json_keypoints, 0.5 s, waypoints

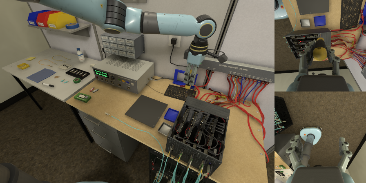R 506 -242 1056, -5 0 -100, 0 -100 0, 104. L 362 675 1045, 1 1 -100, 15 99 1, 32. Camera 423 132 1419, -42 63 -65, 86 51 -6
{"right": {"points": [512.8, -242.1, 1175.6, 506.3, -180.1, 1055.8, 506.2, -304.0, 1055.8]}, "left": {"points": [361.0, 673.9, 1165.0, 366.0, 700.0, 1045.2, 358.3, 649.0, 1044.9]}}

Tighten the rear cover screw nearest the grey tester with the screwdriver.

{"right": {"points": [513.4, -240.6, 1175.6, 506.8, -178.8, 1055.7, 506.7, -302.8, 1055.9]}, "left": {"points": [355.7, 673.8, 1159.5, 366.4, 676.5, 1039.6, 347.0, 671.6, 1039.4]}}
